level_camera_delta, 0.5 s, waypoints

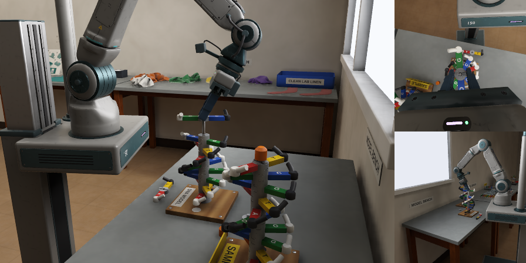R 16 212 892, -47 88 1, 3 1 100, 29. Base. Camera 1253, 0 28 96, 100 1 0

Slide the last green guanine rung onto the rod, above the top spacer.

R500538500500500500471 B500500499
